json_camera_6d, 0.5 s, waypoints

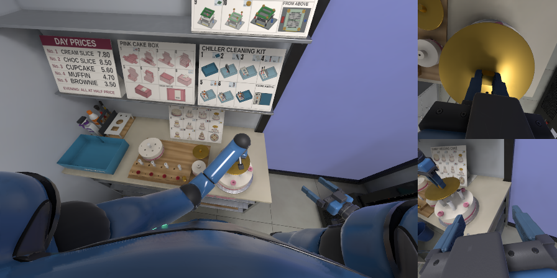R 483 213 644, -36 -45 82, 92 -33 22, 94. L 150 114 816, 1 46 89, 99 12 -8, 23. Base. Camera 940, 0 -58 -82
{"right": {"position": [0.483, 0.213, 0.644], "rotation": [-0.165, -0.830, -0.533, 0.918, -0.327, 0.225], "gripper": 0.094}, "left": {"position": [0.150, 0.114, 0.816], "rotation": [0.143, -0.879, 0.454, 0.990, 0.120, -0.079], "gripper": 0.023}, "base": [0.000, 0.000, 0.000]}

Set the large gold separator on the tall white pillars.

{"right": {"position": [0.482, 0.213, 0.644], "rotation": [-0.166, -0.830, -0.533, 0.918, -0.328, 0.225], "gripper": 0.094}, "left": {"position": [0.162, 0.130, 0.830], "rotation": [0.134, -0.881, 0.455, 0.991, 0.109, -0.081], "gripper": 0.000}, "base": [0.000, 0.000, 0.000]}
